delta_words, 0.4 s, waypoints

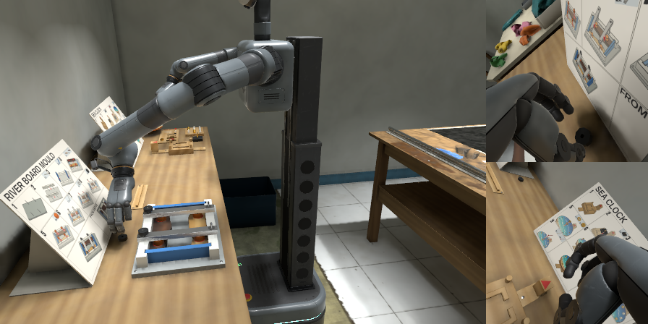R -395 376 1730, 0 100 -1, -75 -1 -67, 11, tips 17 27 108, 26 65 109, 6 44 75, -13 40 66. L -375 531 888, -1 100 0, -15 0 99, 43, tips 17 -15 123, 26 -75 124, 6 -75 124, -13 -40 65. Base. Camera 590, -1 36 93, 100 2 0

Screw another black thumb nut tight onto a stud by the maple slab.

R right 0 open 1t500500500i501501500m500500500r500500500 L down 41 open 2t500499500i500498500m500498500r500500501 B500500500
